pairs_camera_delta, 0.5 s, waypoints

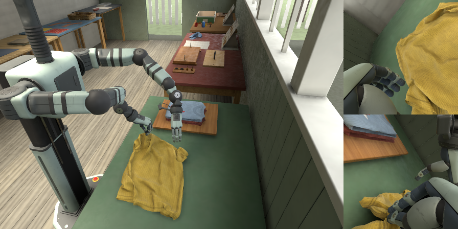R -130 88 1112, 9 81 57, 99 -11 0, 0, tips 12 34 105, 18 42 106, 5 43 106, -11 38 103. L 16 110 1073, 4 88 47, -2 -47 88, 54, tips 12 -6 105, 18 -73 105, 3 -73 106, -10 -73 102. Base. Camera 1610, -2 -82 -58

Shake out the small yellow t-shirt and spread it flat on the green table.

R: position x=-4 y=+8 z=-3 rotation rx=-0.1 ry=-1.9 rz=-1.1 grip=+1 thumb thumb_x=+6 thumb_y=+38 thumb_z=-23 index index_x=-3 index_y=-23 index_z=-12 middle middle_x=-1 middle_y=-11 middle_z=-6 ring ring_x=+0 ring_y=+0 ring_z=+0 | L: position x=+10 y=+10 z=+6 rotation rx=+1.0 ry=-3.9 rz=-2.7 grip=+1 thumb thumb_x=+0 thumb_y=+0 thumb_z=+0 index index_x=+0 index_y=+0 index_z=+0 middle middle_x=+0 middle_y=+0 middle_z=+0 ring ring_x=+0 ring_y=+1 ring_z=+0
